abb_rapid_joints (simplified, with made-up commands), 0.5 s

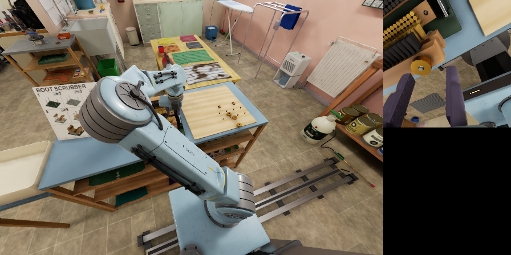R joints -62 43 -78 113 25 77 144, 487 74 185, 0 0 -100, -36 -93 0, 41. Torso joints 484. Base. Head -19 52. Camera 11 160 665, 59 -20 -78, -32 -95 0
MoveAbsJ [-62.3,42.6,-78.3,113.5,25.5,76.7,143.5], v10, fine, tool0;
g_MoveTo 41.3;
Set_torso [484.1];
Set_base [0.0,0.0,0.0];
Set_head [-18.8,51.6];

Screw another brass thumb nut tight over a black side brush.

MoveAbsJ [-48.1,35.7,-65.1,114.6,22.2,65.4,111.0], v150, fine, tool0;
Set_base [0.0,0.1,0.0];
